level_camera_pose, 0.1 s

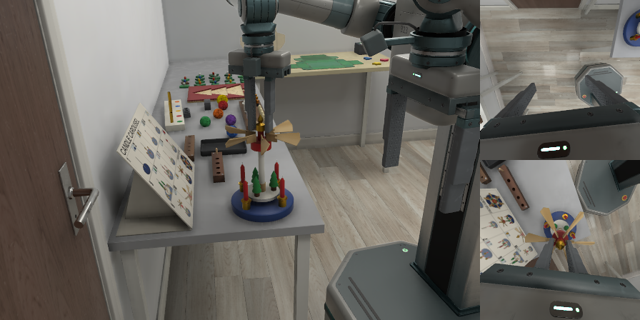R 33 324 882, 0 100 -1, 88 0 -47, 31. L 242 281 518, 0 100 0, -22 0 97, 128. Base. Camera 541, -2 42 91, 100 4 0
R508581470500600499588500453031 L561570379500600500478500597128 B500500500

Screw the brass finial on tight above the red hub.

R508581470500600499599501510031
